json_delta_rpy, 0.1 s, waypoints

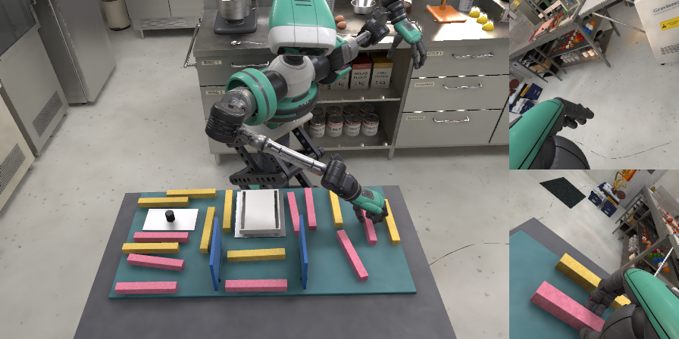R 616 -224 35, 6 5 -100, 68 73 7, 19, tips 15 29 125, 24 63 125, 6 63 125, -10 42 56, -22 42 51. L 337 312 249, 0 0 -100, -100 0 0, 96, tips 15 12 123, 21 -106 124, 4 -106 125, -13 -107 122, -28 -104 102. Base. Camera 1005 -956 933, -58 47 -66, 66 75 -5

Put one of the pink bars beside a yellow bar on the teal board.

{"right": {"position": {"x": -1.2, "y": -1.5, "z": 2.0}, "rotation": {"roll": 1.1, "pitch": -0.7, "yaw": 0.5}, "grip": 0.25, "thumb": {"thumb_x": 0.0, "thumb_y": -3.5, "thumb_z": 0.0}, "index": {"index_x": 0.0, "index_y": 4.5, "index_z": 0.0}, "middle": {"middle_x": 0.0, "middle_y": 4.5, "middle_z": 0.0}, "ring": {"ring_x": -0.4, "ring_y": 0.7, "ring_z": -0.3}, "little": {"little_x": 0.7, "little_y": -0.8, "little_z": 0.7}}, "left": {"position": {"x": 0.9, "y": -0.2, "z": 0.2}}, "base": {"forward": -0.2, "left": 0.1, "turn_left": 0.0}}
